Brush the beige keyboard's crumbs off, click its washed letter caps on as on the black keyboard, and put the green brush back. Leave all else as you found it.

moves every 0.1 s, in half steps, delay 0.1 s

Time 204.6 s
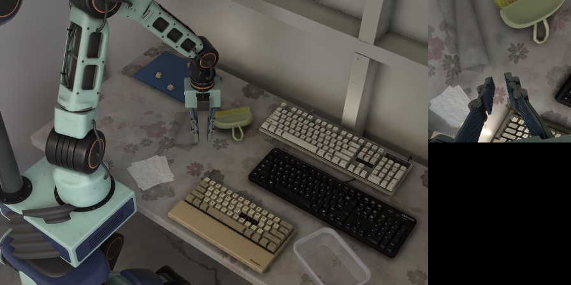C545 R490813571500600499600500509023e435682540

R454500619503460500500e485520546
R454500619501460502500
R454500619501460502500
R456502618503460500500
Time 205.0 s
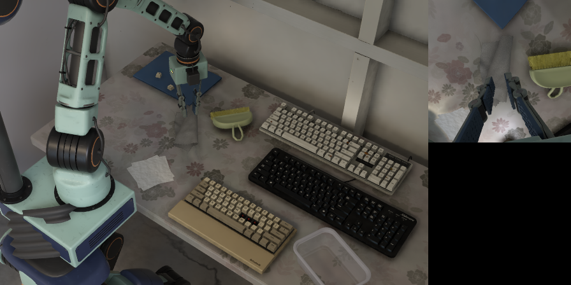C545 R480813598500600499592500539023e432686551

R456510615503464500500
R457518612502468499500
R461528602502474499500
R467530582503480500500e493546550
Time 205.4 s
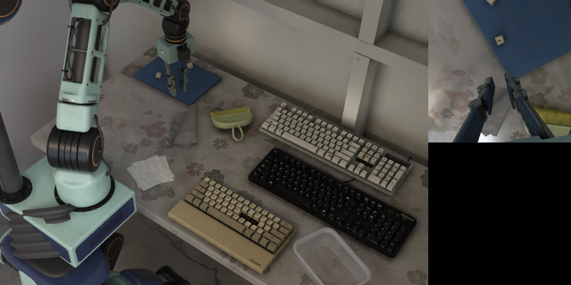C545 R470815624500600499578500563023e431695563

R479526558503488500500
R486518535503494500500
R495508516
hold
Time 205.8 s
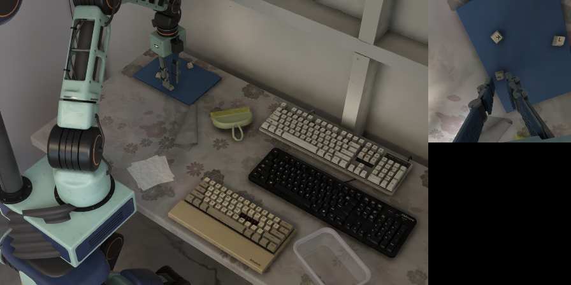C545 R465820637500600499570500571023e430703572

R502500499
R502500499500500500500
hold
hold
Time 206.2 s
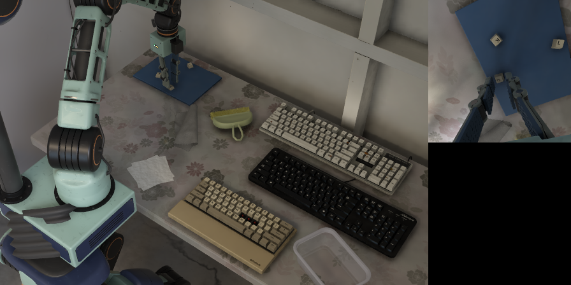C545 R465821638500600500570500571023e430704572

R500504497
R500506497
R500510500
R500512500
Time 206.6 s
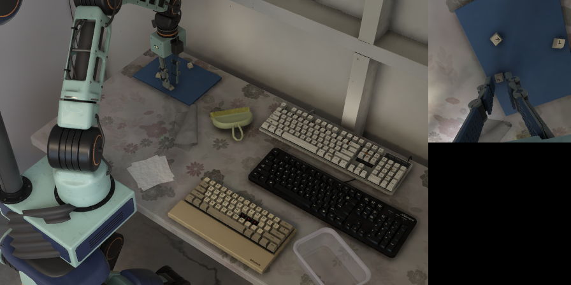C545 R465821638500600500570500571023e430704572

R500510500
R499508498
hold
hold
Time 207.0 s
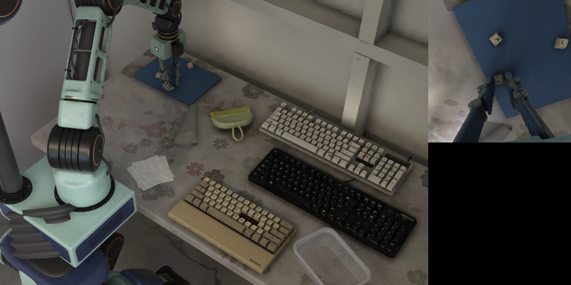C545 R465823638500600500570500571023e430705573

hold
R501500502500498500477
hold
R500500500500500500500
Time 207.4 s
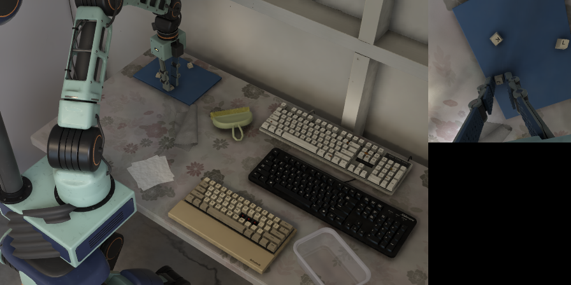C545 R465824638500600500570500571020e431705573

hold
hold
hold
hold
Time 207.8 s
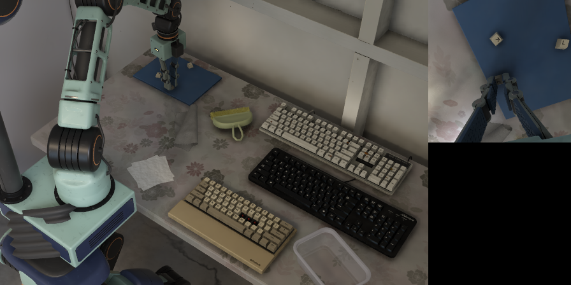C545 R465824638500600500570500571013e431705573

hold
R500496500
R500490500
R500482497500502500500
R503476490500506500500
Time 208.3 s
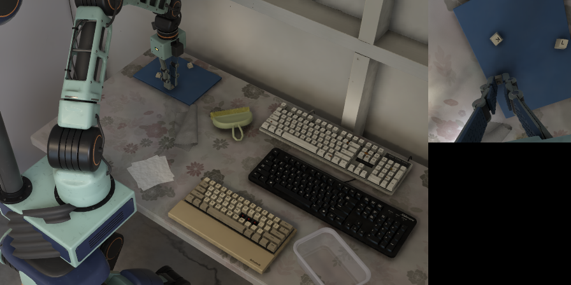C545 R465823638500600500570500571013e430704573

R512470473500518500500
R520466453500532500500
R529472426498550501500
R539478406498566501500
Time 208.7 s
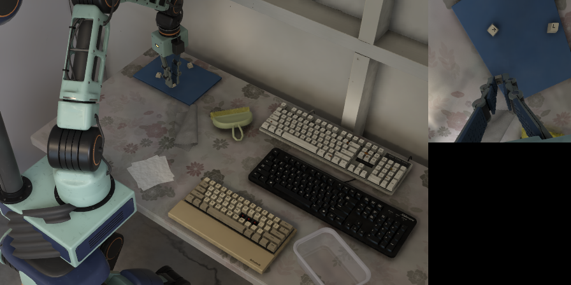C545 R467816632500600501579499561013e430699567

R545486394498576501500
R545492386497580500500e492466456
R546498385497580500500e491472462
R546500385497578500500
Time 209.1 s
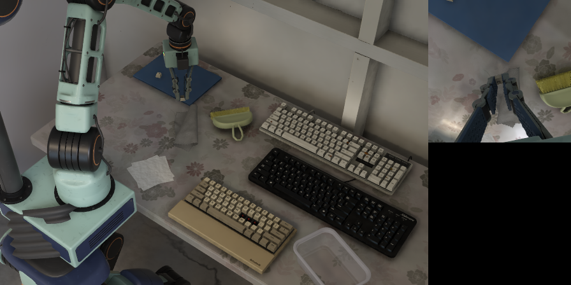C545 R476813609500600501599500510013e429690557

R546500385497578500500
R548500387497580500500
R548500387497580500500
R546500385500580500500
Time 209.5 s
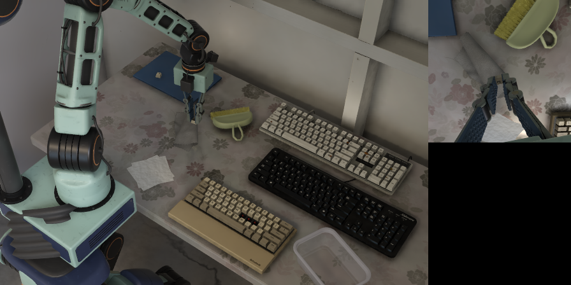C545 R486813584500600500587500451013e430685549

R546500385500580500500e512494483
R548500387497578500500
R548500387497578500500
R548500384497580500500
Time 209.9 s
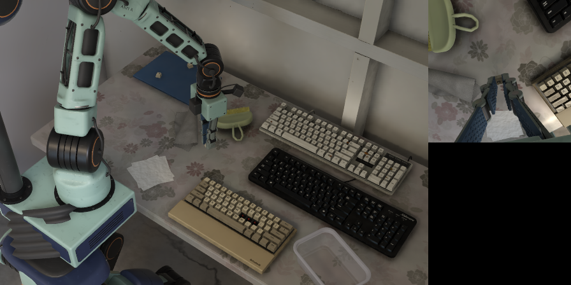C545 R497813558500600501543501410013e434683544

R546502388497578500500
R546502388497578500500
R548506387497574500500e554522512
R546512388500566500500e566528511
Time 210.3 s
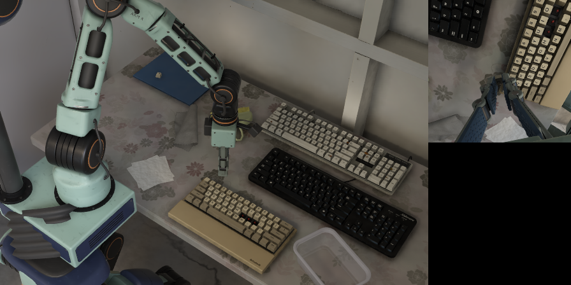C545 R507813533500600500483500401013e442685543

R542518399500552500500e567528502
R536518415499540498500
R524516442497524500500
R515512466497512500500
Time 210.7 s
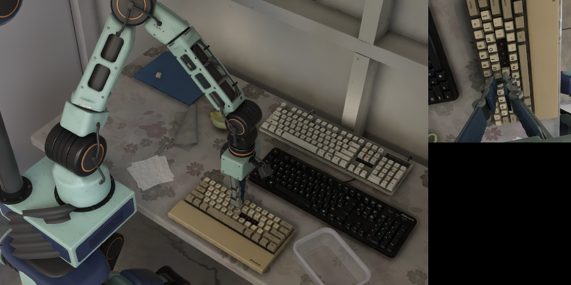C545 R516816510500600501444501417013e457691544

R508506484499506498500
hold
hold
R498500501
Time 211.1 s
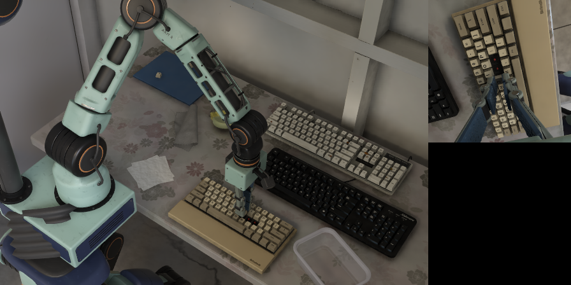C545 R518818506500600500439500420013e460693543

hold
R500502500
R502504499
R502508499
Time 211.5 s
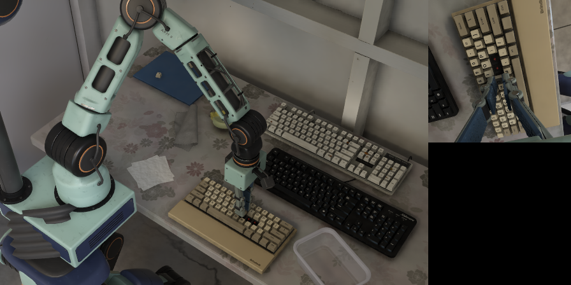C545 R518818506500600500440500420013e460693543

R502510499
R500510500
R500506500500500500510
R500504500500500500507
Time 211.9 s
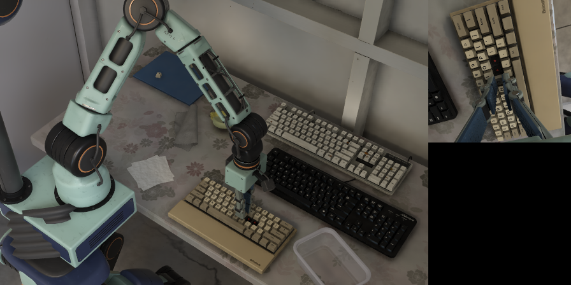C545 R518820506500600500440500420013e462694543

hold
hold
R500500500
R499496498
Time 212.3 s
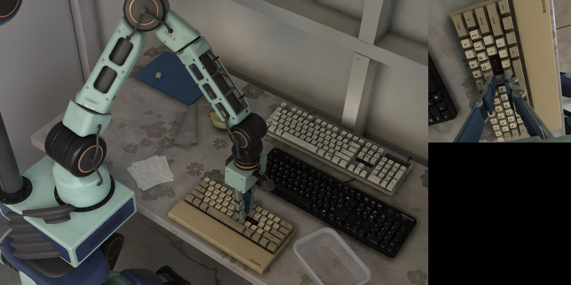C545 R518820506500600500440500420020e462694543

R499492498500500500480
hold
R500498500
hold
